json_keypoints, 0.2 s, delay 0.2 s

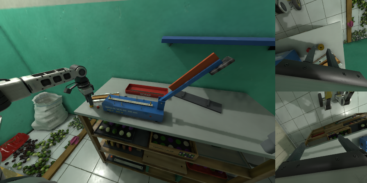R 319 -251 221, 0 0 -100, 0 100 0, 110. L 424 491 42, 0 0 -100, 36 93 0, 36. Base. Camera 122 34 428, 77 32 -56, 38 -93 0
{"right": {"points": [318.6, -250.7, 341.0, 319.1, -315.6, 220.9, 318.8, -185.6, 221.0]}, "left": {"points": [424.6, 490.5, 162.0, 434.3, 516.6, 42.0, 414.2, 464.6, 42.0]}, "base": [0.0, 0.0, 0.000]}

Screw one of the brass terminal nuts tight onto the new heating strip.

{"left": {"points": [425.2, 489.6, 154.6, 434.8, 515.7, 34.6, 414.7, 463.6, 34.7]}, "base": [0.2, -0.1, 0.000]}
